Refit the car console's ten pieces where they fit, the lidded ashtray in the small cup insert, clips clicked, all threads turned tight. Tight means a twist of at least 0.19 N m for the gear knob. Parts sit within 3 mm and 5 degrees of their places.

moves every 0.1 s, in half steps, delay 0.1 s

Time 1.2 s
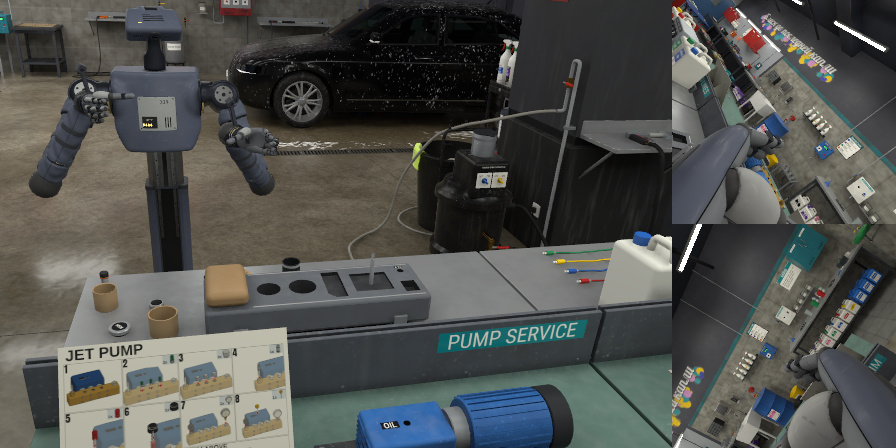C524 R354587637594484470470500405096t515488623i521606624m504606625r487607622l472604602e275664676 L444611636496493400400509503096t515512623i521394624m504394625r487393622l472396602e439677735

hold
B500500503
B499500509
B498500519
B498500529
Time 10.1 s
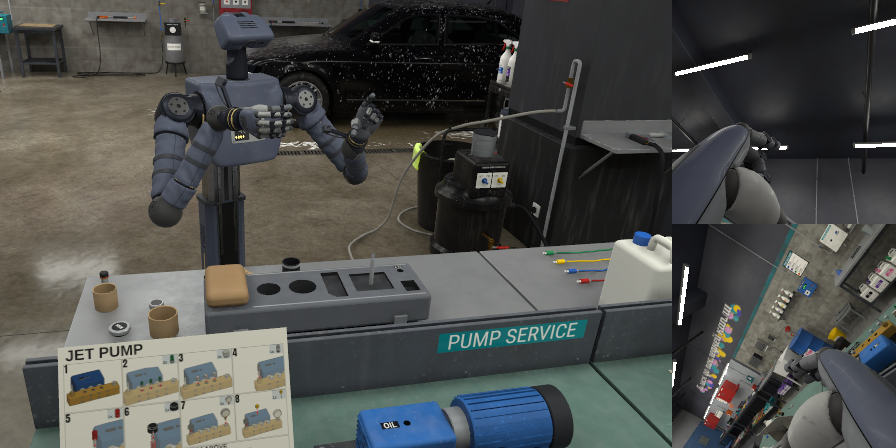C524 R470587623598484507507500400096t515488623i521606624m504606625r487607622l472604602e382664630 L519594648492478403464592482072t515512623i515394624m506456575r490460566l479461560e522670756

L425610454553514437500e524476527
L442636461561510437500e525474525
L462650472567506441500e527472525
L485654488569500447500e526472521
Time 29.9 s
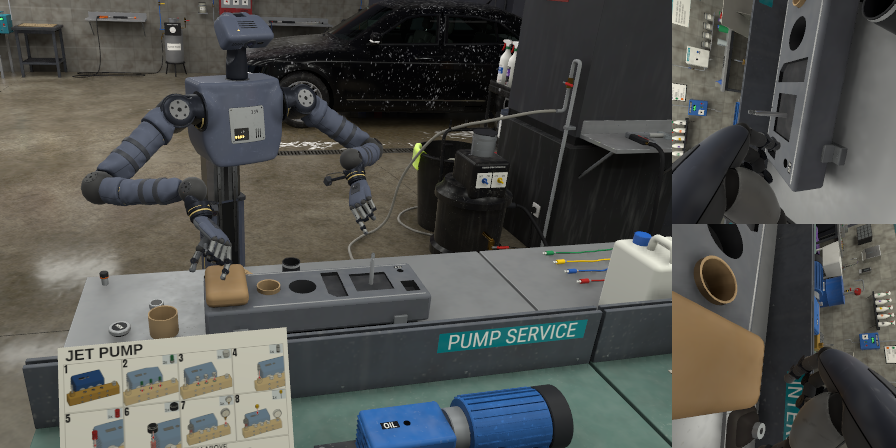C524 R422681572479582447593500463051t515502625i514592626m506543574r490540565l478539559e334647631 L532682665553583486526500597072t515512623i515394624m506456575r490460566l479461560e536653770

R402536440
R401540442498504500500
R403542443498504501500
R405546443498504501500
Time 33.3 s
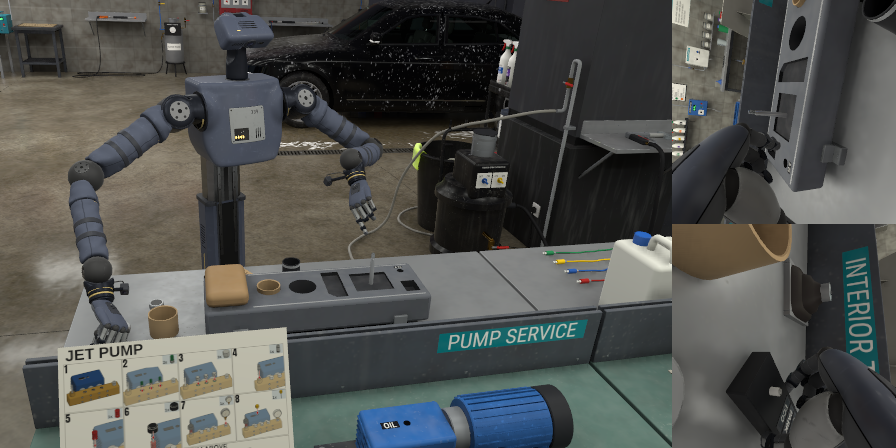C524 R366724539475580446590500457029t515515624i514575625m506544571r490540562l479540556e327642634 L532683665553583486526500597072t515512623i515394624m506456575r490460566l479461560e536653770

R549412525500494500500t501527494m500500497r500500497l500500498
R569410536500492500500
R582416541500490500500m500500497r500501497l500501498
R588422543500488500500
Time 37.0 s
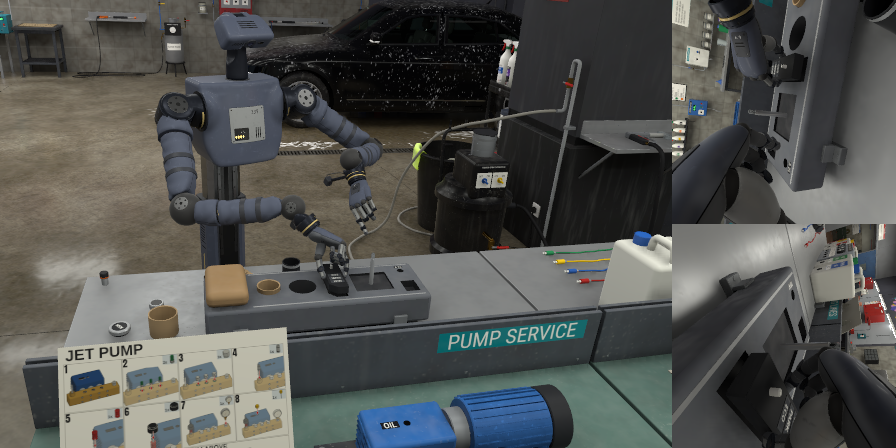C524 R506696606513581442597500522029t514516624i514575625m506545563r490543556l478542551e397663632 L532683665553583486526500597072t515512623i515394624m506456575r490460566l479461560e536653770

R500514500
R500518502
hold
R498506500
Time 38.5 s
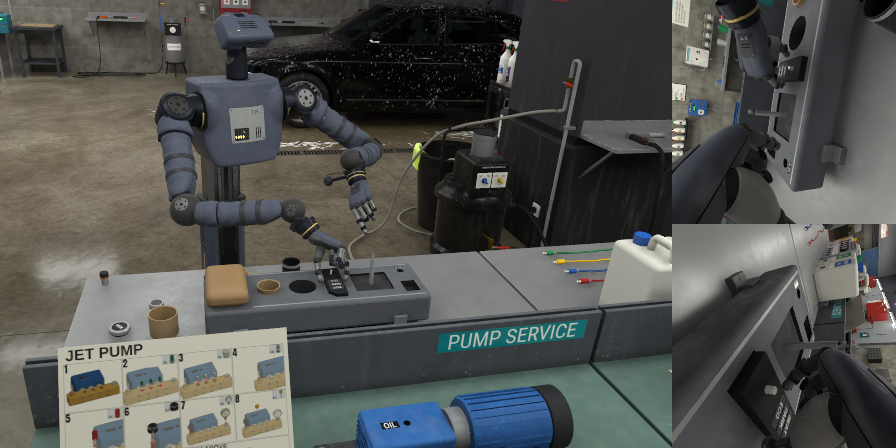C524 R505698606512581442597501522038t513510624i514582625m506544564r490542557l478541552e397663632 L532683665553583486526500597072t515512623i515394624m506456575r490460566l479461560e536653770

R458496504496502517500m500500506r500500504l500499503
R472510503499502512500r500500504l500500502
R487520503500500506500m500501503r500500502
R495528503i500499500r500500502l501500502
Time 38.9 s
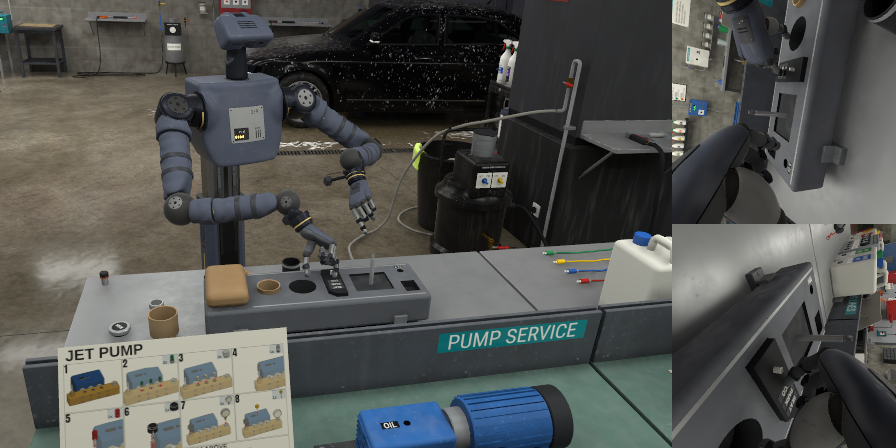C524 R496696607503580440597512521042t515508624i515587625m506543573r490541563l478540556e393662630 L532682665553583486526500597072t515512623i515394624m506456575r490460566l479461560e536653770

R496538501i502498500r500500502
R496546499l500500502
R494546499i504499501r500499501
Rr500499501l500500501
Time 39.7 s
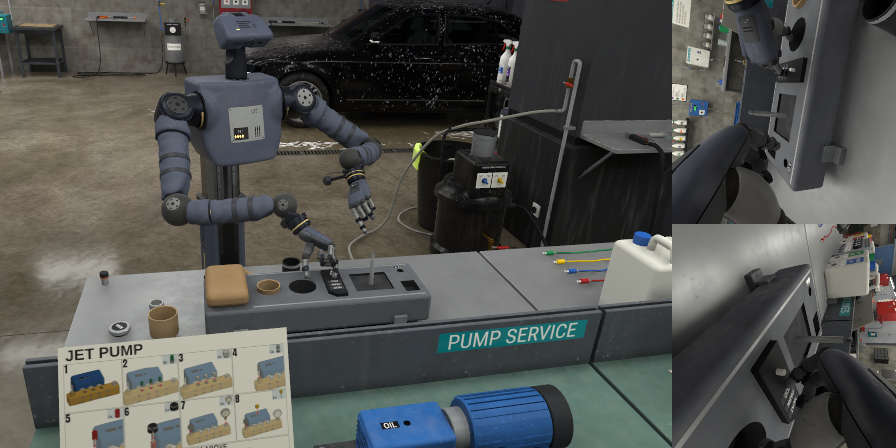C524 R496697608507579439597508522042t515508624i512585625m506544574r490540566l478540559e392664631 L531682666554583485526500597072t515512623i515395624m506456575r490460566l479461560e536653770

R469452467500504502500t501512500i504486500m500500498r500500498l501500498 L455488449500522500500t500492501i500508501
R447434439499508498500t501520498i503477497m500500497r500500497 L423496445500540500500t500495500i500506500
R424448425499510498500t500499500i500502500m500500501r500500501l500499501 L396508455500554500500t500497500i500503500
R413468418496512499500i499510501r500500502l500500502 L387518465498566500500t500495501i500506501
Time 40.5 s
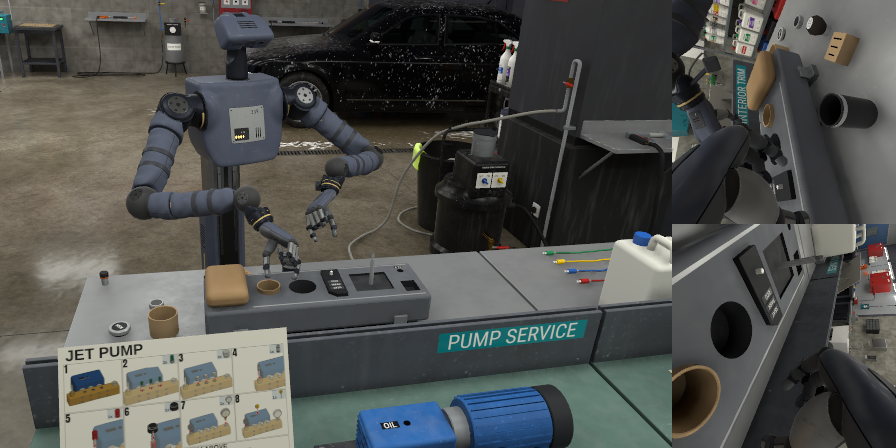C524 R466685578499577437600505505035t515513624i515580626m506544575r490540566l479539560e366655623 L491688648526582450589499546036t516489625i516419626m506456573r490460565l478461558e536655751

R413502412494518499500 L402534479498576501500
R414508414494518499500 L404538482498578501500
R414514414495518497500 L402540481500578502500e466518415
R414516414495516497500 L399542483500576502500
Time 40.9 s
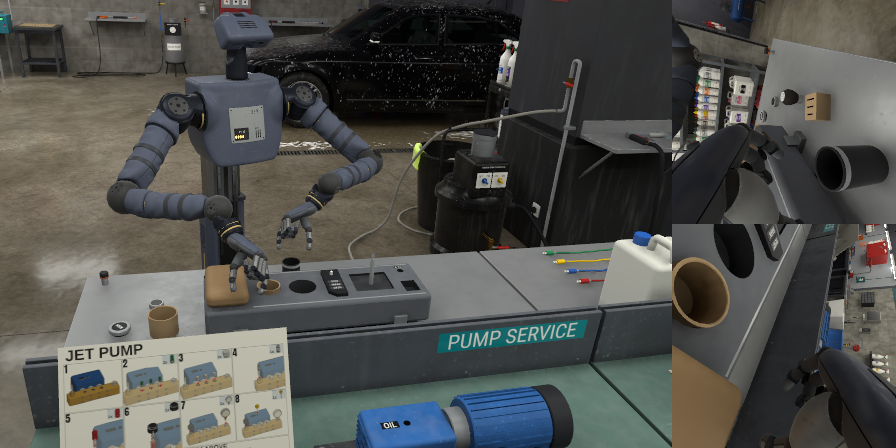C524 R449686561492575435600504493035t515513624i515581626m506544575r490540566l479539560e357652624 L472695644498582443600500497051t515498625i515408626m506456575r490460566l478461559e534655739

R414522414494516499500 L394546486498574501500
R416528417494516499500 L395552492498570501500
R417536419496516499500 L401556500498562501500
R421548422496514499500 L423552510498548500500
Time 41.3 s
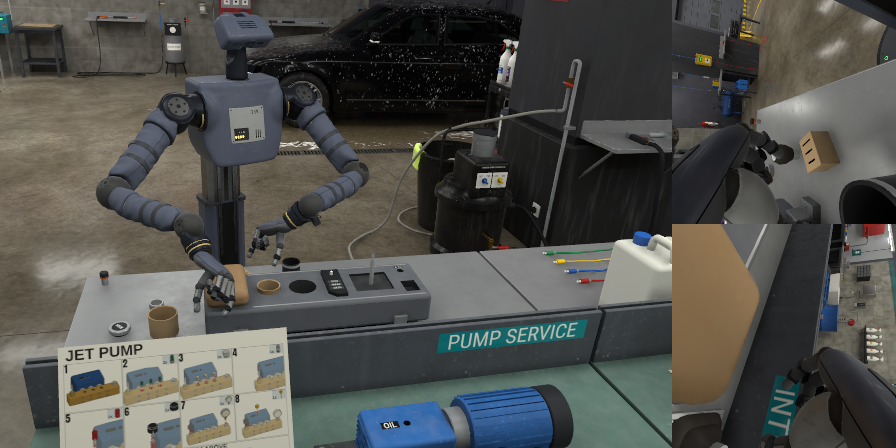C524 R430691542486573433598502481035t515513624i515581626m506544575r490540566l479539560e349650624 L447706642467581451584501446052t515499625i515407626m506456575r490460566l478461559e521660720

R429560430496512499500 L448546518498534500500
R452566453496510499500 L474526514500518500500
R475560475496506501500 L492508506
R492538492498504501500
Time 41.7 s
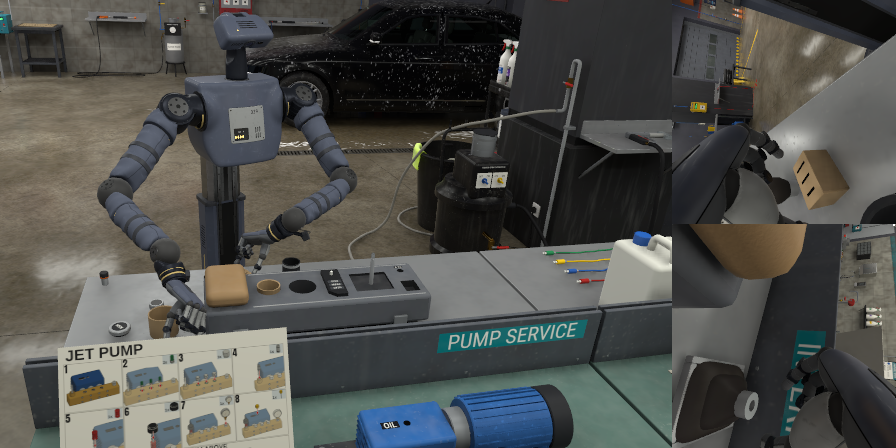C524 R416704529480572433596500472035t515513624i515581626m506544575r490540566l479539560e350651625 L437714645458581459570501429052t515499625i515407626m506456575r490460566l478461559e511664712

hold
hold
hold
R500500500
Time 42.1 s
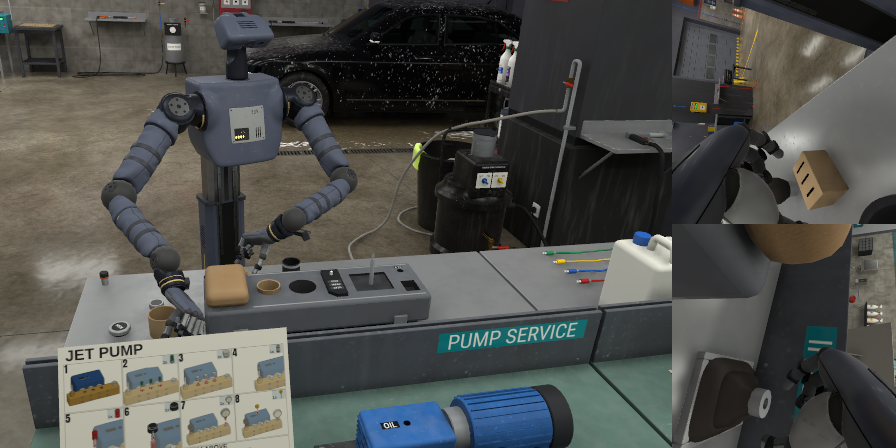C524 R415707529479571433596501471035t515513624i515581626m506544575r490540566l479539560e352653625 L437714645458581459570501429052t515499625i515407626m506456575r490460566l478461559e511664712

hold
R502506500t500506500i500495500
R504516499499498498500
R504524499t500506500i500495500
R502528499t500504500i500495500
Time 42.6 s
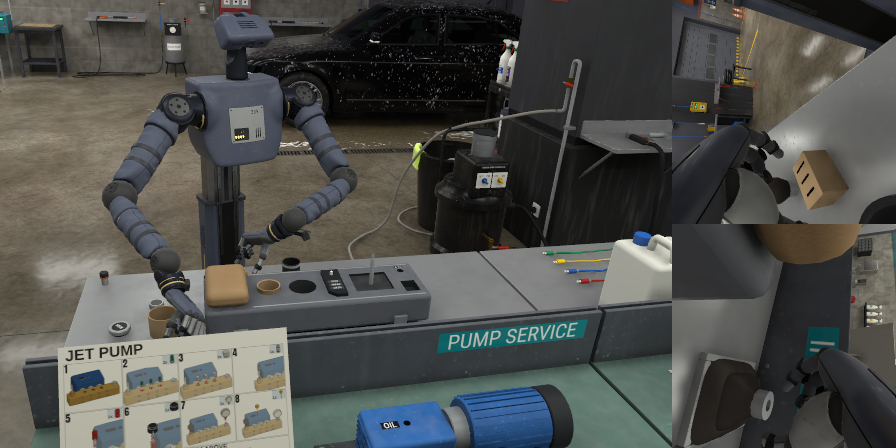C524 R416709529480571433596500472029t515517624i515577626m506544575r490540566l479539560e353653626 L437714645458581459570501429052t515499625i515407626m506456575r490460566l478461559e511664712

R502524500t500504500i500495500
R502516500t500503500i500494500
R500510502t500504500i500494500
Rt500504500i500494500
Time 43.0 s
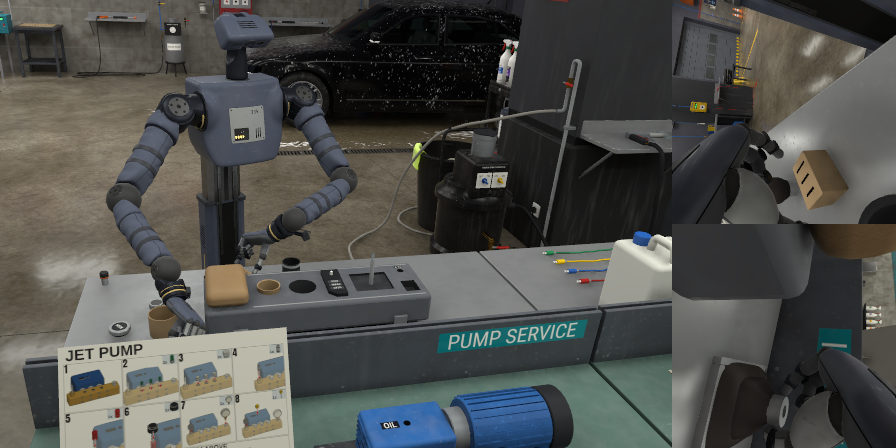C524 R416714528480571432596499472021t515521624i515571626m506544575r490540566l479539560e355655626 L437714645458581459570501429052t515499625i515407626m506456575r490460566l478461559e511664712

R498500500t500504500i500494500
Rt499500500i500498500
Rt500509498i501490497m500500498r500500499l500500499
Rt502519495i503481494m500500497r500500497l500500497
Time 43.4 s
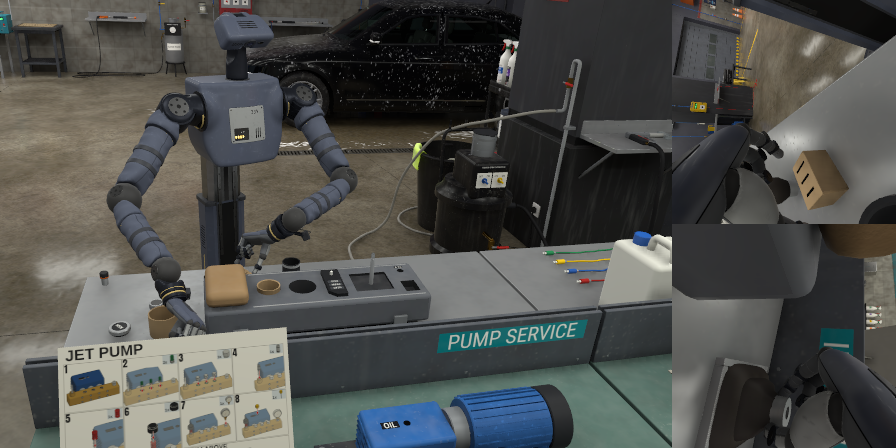C524 R416715528481571432596499472017t515523625i515567626m506544575r490540566l479539560e356655626 L437714645458581459570501429052t515499625i515407626m506456575r490460566l478461559e511664712

Rt503527491i504475490m500500497l501500497
Rm500500497r500500497
Rt502526492i503475491m500500497r500500497l501501498
R501480502500496500500m500500497r500500497l500500498
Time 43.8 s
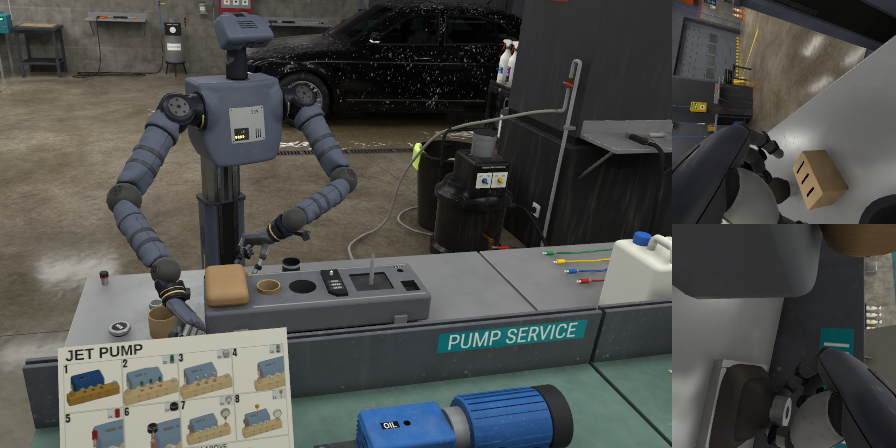C524 R416715528480571432596499472015t515525624i516565625m506544571r490540563l479540557e355655626 L437714645458581459570501429052t515499625i515407626m506456575r490460566l478461559e511664712

R505444503500494500500m500500497r500500497l500500498
R510412509500490500500m500500497r500500497l500500498
R520394518500484500500
R532390527500478500500m500500497r500501497l500501498
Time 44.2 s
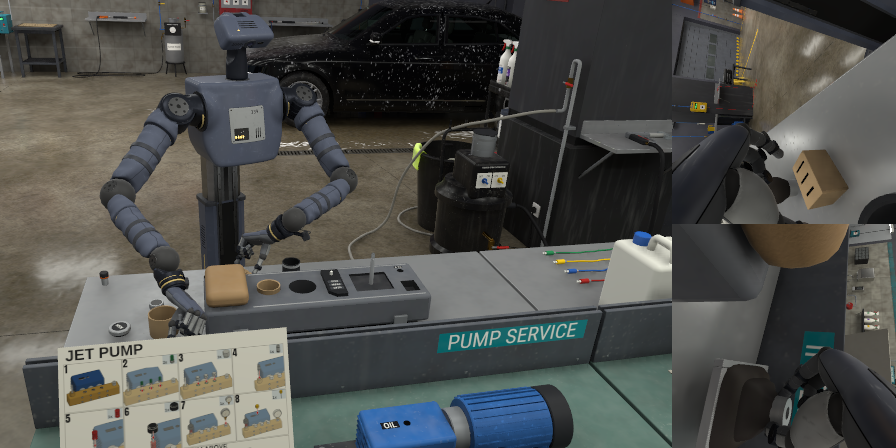C524 R418704529484571431597499476015t515525624i515565625m507544567r490540560l479540554e351650624 L437714645458581459570501429052t515499625i515407626m506456575r490460566l478461559e511664712

R545394536500476500500
R555404545500476500500m500500497l500501498
R566414550500474500500m500501498r499501499
R573424555502472500500
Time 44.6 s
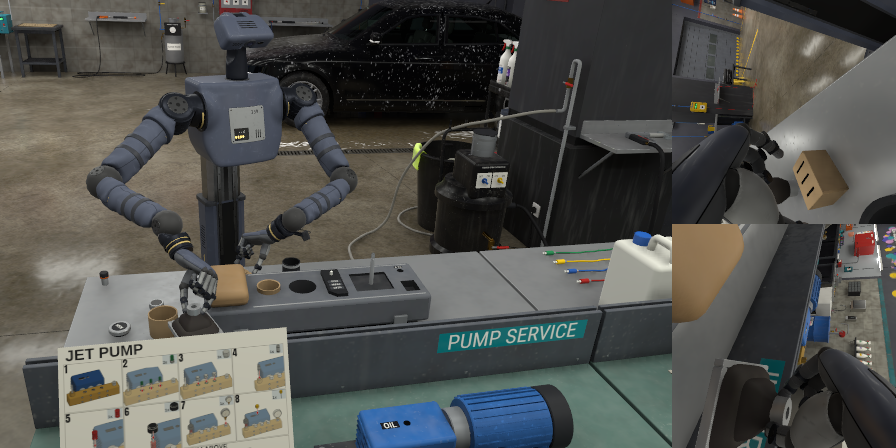C524 R427681537495570429600500493015t515525624i515565625m507544564r490541557l478541552e345640622 L437714645458581459570501429052t515499625i515407626m506456575r490460566l478461559e511664712

R578434559502470500500
R583444562500470500500r500502499e525484484
R587452565500468500500
R586458567500468500500
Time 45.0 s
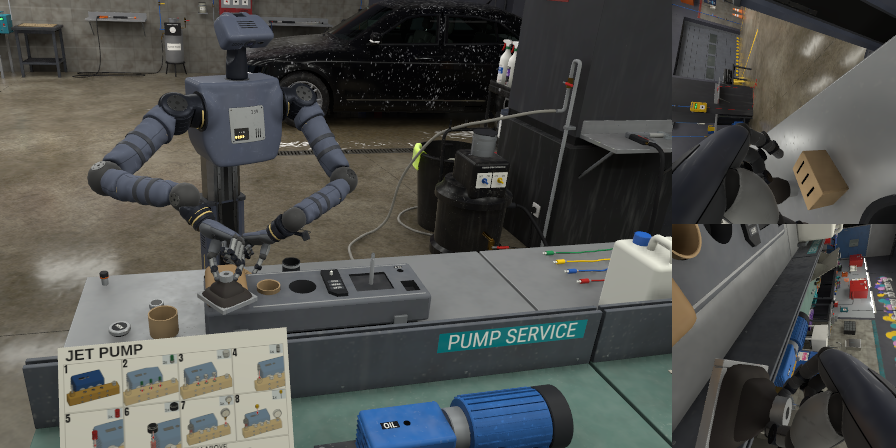C524 R447665551513570430598500518015t515525624i515565625m507545563r490543556l478541551e350636617 L437714645458581459570501429052t515499625i515407626m506456575r490460566l478461559e511664712

R588464568500468498500
R590470568502468499500
R592476569502466500500
R594480569500466500500
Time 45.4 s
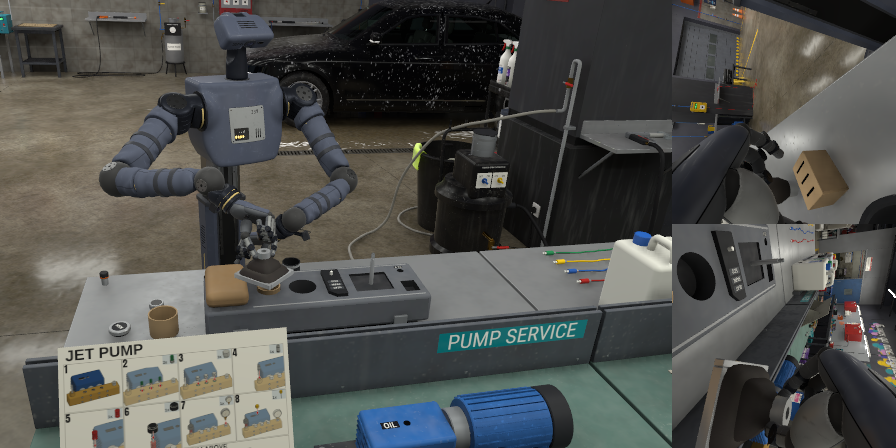C524 R465659564528571435592500539015t515525624i515565625m507545563r490543556l478541551e358636615 L437714645458581459570501429052t515499625i515407626m506456575r490460566l478461559e511664712

R593484571500468500500
R591488571500468500500
R594492569500468500500
R594496569500468500500
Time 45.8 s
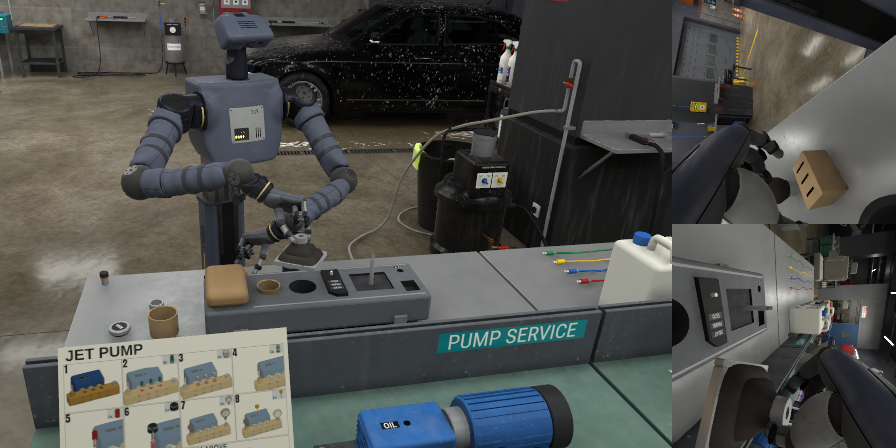C524 R486655580543571444580500561015t515525624i515565625m507545563r490543556l478541551e374637613 L437714645458581459570501429052t515499625i515407626m506456575r490460566l478461559e511664712

R593500571500470500500e583496507
R593504571500472500500e586494511
R594508569500472498500e588498520
R594514569500474498500
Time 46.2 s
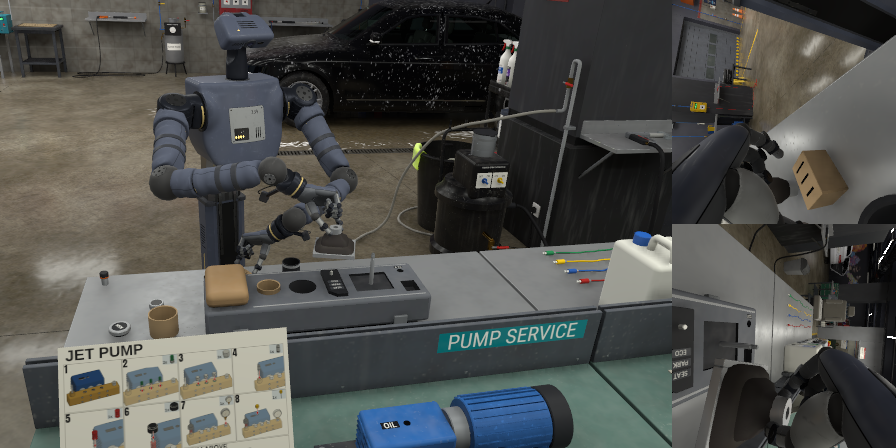C524 R507655595554571455564500577015t515525624i515565625m507545563r490543556l478541551e393636614 L437714645458581459570501429052t515499625i515407626m506456575r490460566l478461559e511664712

R592520569500476500500
R580538559500476500500
R557566543498478500500
R531582524498484500500
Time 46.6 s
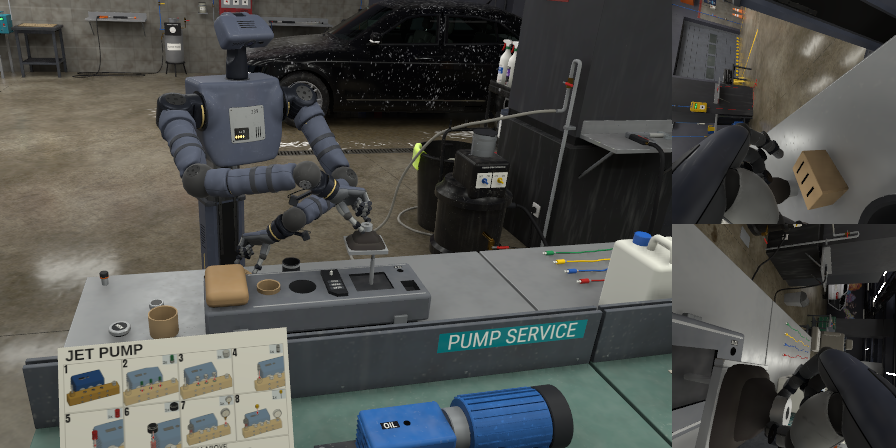C524 R527660610562571467547500588015t515525624i515565625m507545563r490543556l478541551e413637622 L437714645458581459570501429052t515499625i515407626m506456575r490460566l478461559e511663712

R510578509500490500500
R500554500
R498524500
hold
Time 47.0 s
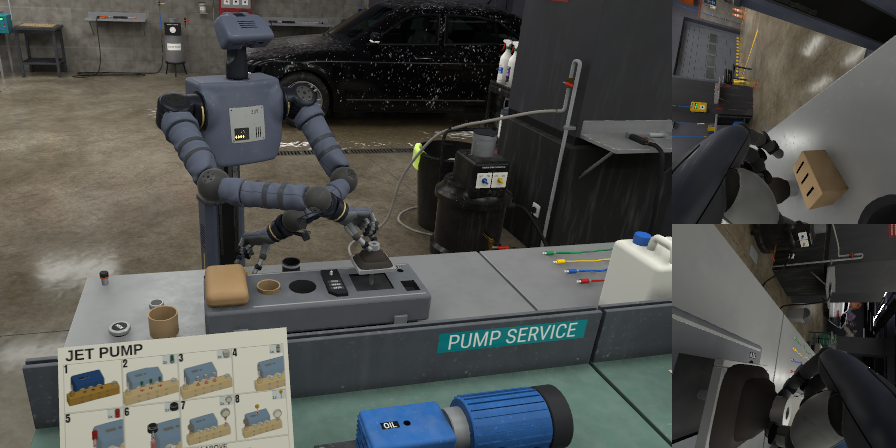C524 R532676613565571472539500592015t515525624i515565625m507545563r490543556l478541551e419642628 L437714645458581459570501429052t515499625i515407626m506456575r490460566l478461559e511663712

hold
hold
hold
R499506498500502500500 L497512503t500497500i500503500
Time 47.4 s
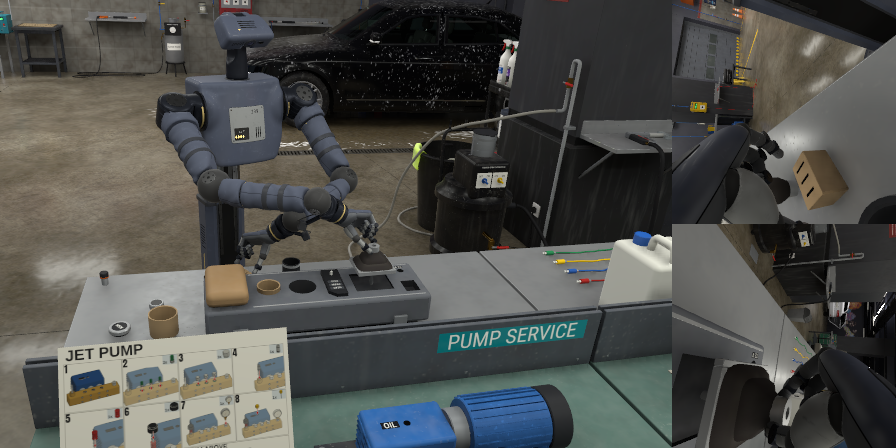C524 R532677613565571472540500592015t515525624i515565625m507545563r490543556l478541551e419642628 L437714645458581459570501429052t515499625i515407626m506456575r490460566l478461559e511663712

R499512496 L496524507498500500500t500496500i500504500
R500514498500502502500 L497528505i500504500
R502510500 L497526503t500497500i500504500
R500516502 L498520501t500497500i500504500
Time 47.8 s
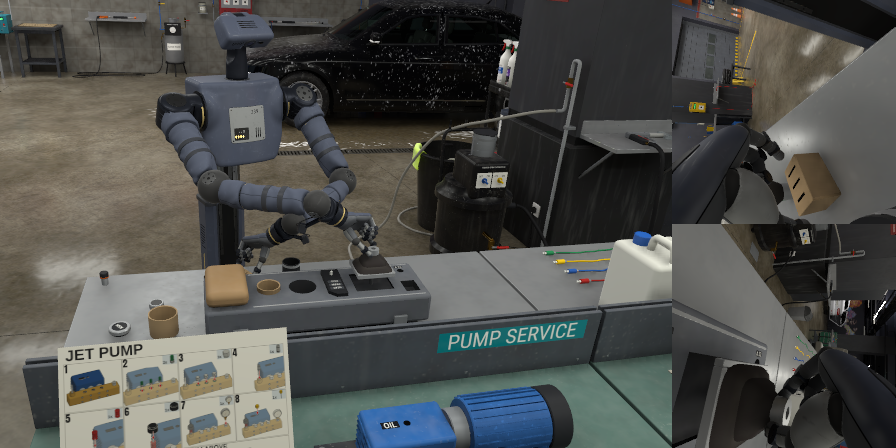C524 R532679613564571471541501591015t515525624i515565625m507545563r490543556l478541551e420643629 L437718646458581458571500429046t515495625i515412626m506456575r490460566l478461559e510666713

R498524501 L500512500t500497500i500504500
R498526500 L500506500t500497500i500504500
R500526500 Lt500497500i500504500
R500520500 Lt500497500i500504500
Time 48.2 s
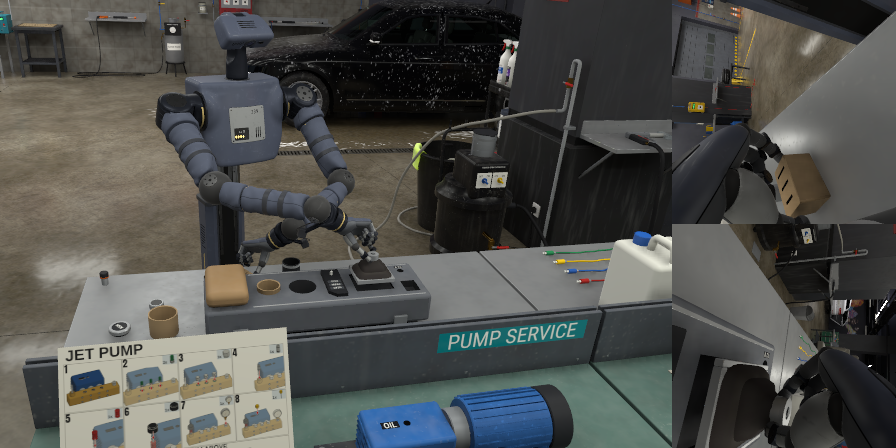C524 R532684613564571471541501591015t515525624i515565625m507545563r490543556l478541551e420645630 L437721646458581458571500429041t515492625i515416626m506456575r490460566l478461559e509666713

R500512500 Lt500497500i500505500
Rt501526491i505475490 Lt500497500i500505500
Lt500501500i500500499
Lt501492499i501509499m500500498r500500499l501500499
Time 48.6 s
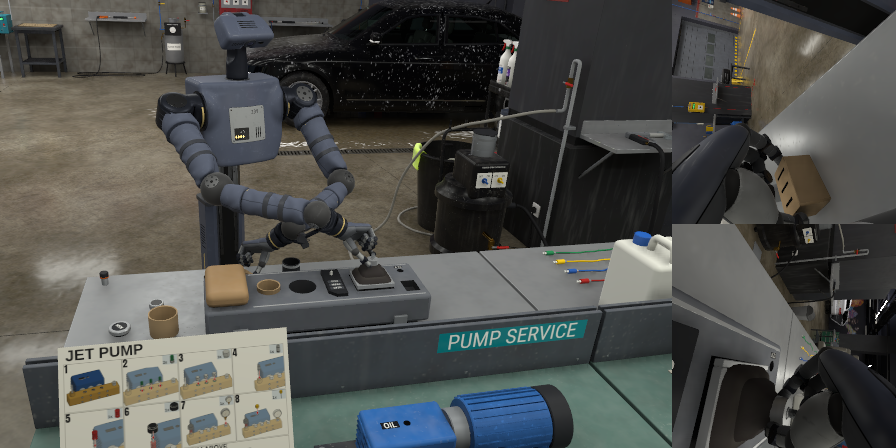C524 R532687613564571471541501591015t515525624i516565626m507545563r490543556l478541551e420646631 L437721646458581458571500429036t515490625i515421626m506456575r490460566l478461559e509666713

Lt501481498i502518497m500500497r500500497l501500497
R498500501500500500500t504526492 Lt502473496i503525495m500500497
R498496501504504499500 Lm500500497r500500497l501500497
R498490501509510498500t505526492 Lt501472495i502526494m500500497r500500497
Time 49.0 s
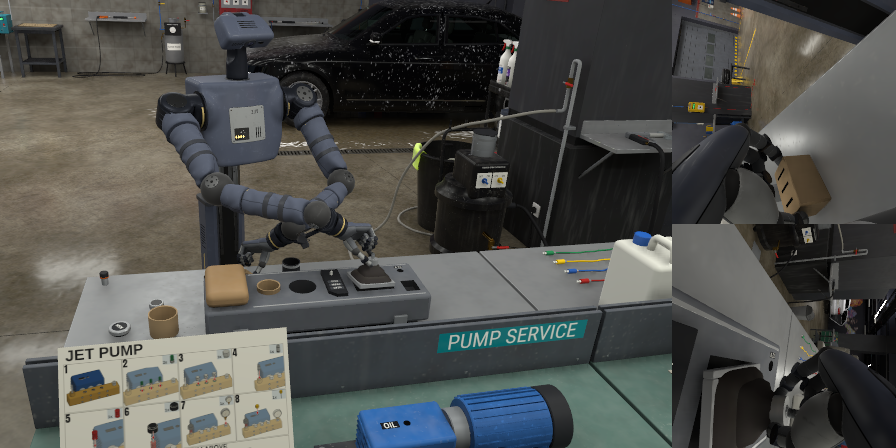C524 R532687613564571471541500591015t513525624i520565626m507545563r490543556l478541551e420646631 L437721646458581458570500429034t515488624i516422625m506456572r490460564l479461557e509666713

R500486502509512496500 Lm500500497r500500497l500500498
R498486501512514495500t507526491e484506492 Lt502473495m500500497r500500497l500500498
R498494500512512495500e485508494
R500502500507510496500 Lm500500497r500499497l500499498
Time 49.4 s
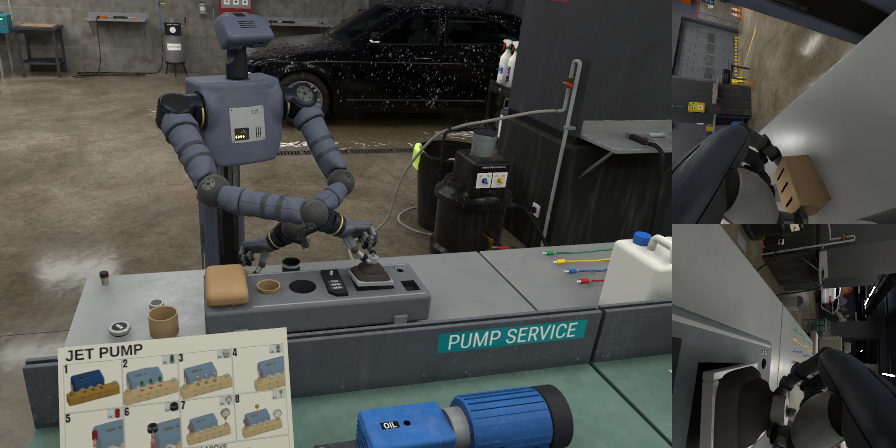C524 R532685613563572471549492587015t513526624i521565626m507545563r490543556l478541551e418647630 L437721646458581458570500429033t515488625i515422625m506456568r491460560l479461554e509666713

hold
Rt507526492 Lm500500497l500499498
Li503527494r499499498
hold
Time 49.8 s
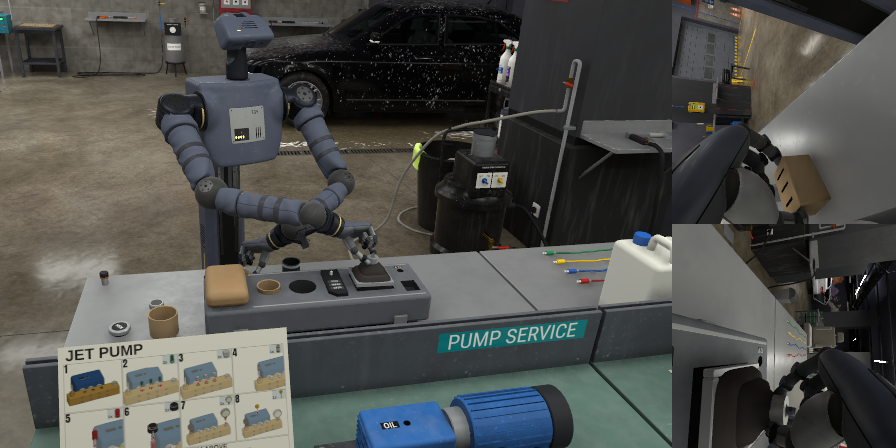C524 R532685613563571471552488584015t515525624i521565626m507545563r490543556l478541551e416649630 L437721646458581458570500429033t515488625i515422625m506456565r491459558l479460552e509666713

Rt507526491 Lt501473495m500499499r499499499l500499499
R498502500501500496500
R498506500501500494500
R498512501 Li504527494r500498499
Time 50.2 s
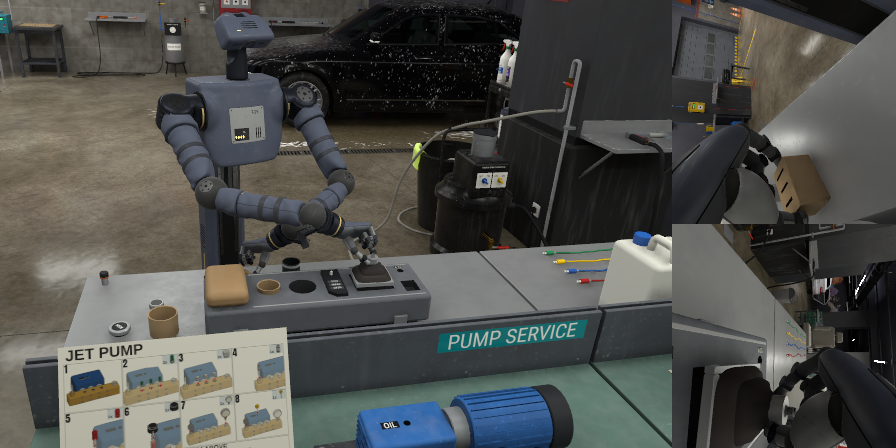C524 R532685612564571471552488584015t517525624i521565626m507545563r490543556l478541551e416649630 L437721646458581458571500429034t515488625i514422625m506455563r490458556l478459551e509666713

R500516502
R500518502t507526491i499475490
R498518501
R498522501
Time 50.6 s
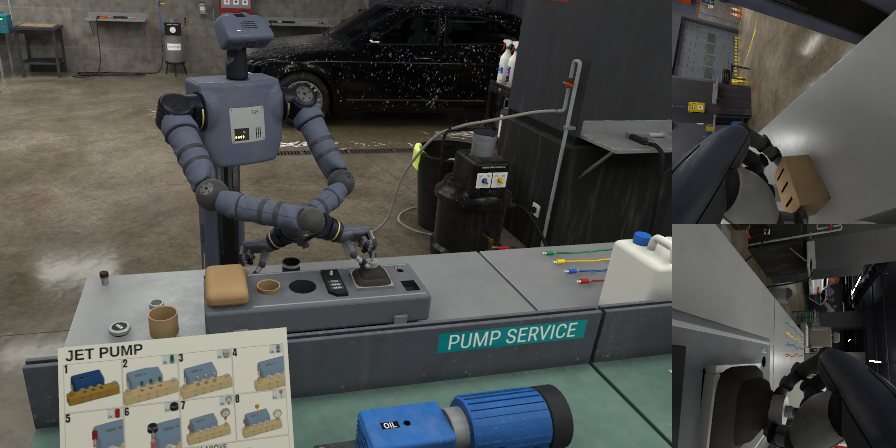C524 R532688613565570471552486584015t517525624i520565626m507545563r490543556l478541551e416651632 L437721646458581458571500429034t515488625i514422625m506455563r490457556l478458551e509666713

R498530500
R498540500t510527491i501476491
R500548500t503525492i502475490
R500546498
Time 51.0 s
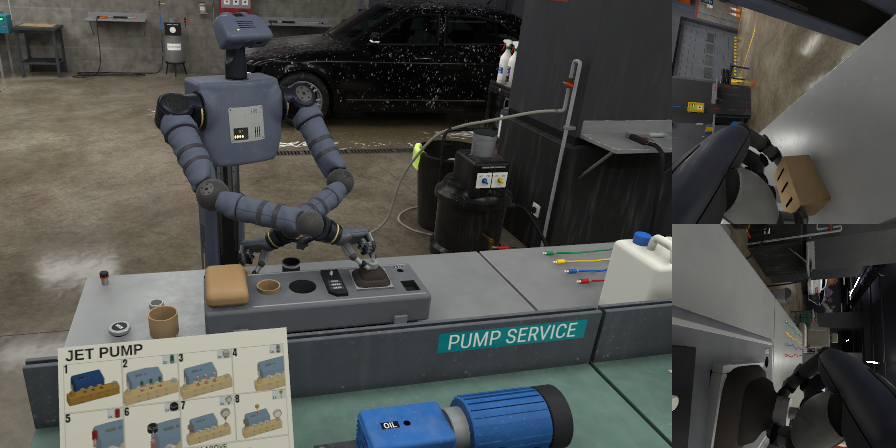C524 R532690613567569471551486585015t512525624i515565625m507545563r490543556l478541551e417652633 L436721646458581458570500429034t515488625i514422625m506455563r490457555l478458551e509666713

R501540496
R501520496
R501500496
R503498497
